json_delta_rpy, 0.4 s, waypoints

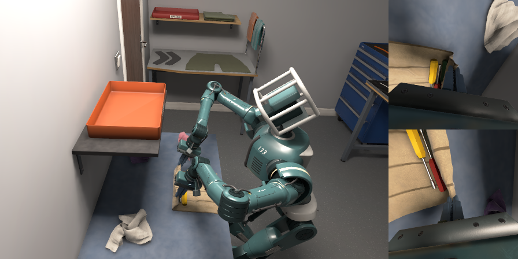R 457 -104 85, 40 7 -91, 92 -4 40, 2. L 461 107 88, 40 -6 -91, 92 2 40, 3. Base. Camera 463 979 1028, -5 -83 -56, -100 2 6

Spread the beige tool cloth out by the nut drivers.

{"right": {"position": {"x": -29.2, "y": 0.0, "z": -24.3}, "rotation": {"roll": 0.0, "pitch": -5.9, "yaw": -0.5}, "grip": 0.00}, "left": {"position": {"x": -29.8, "y": -0.5, "z": -24.9}, "rotation": {"roll": -0.1, "pitch": -6.2, "yaw": 0.4}, "grip": 0.05}, "base": {"forward": 0.0, "left": 0.2, "turn_left": 0.0}}
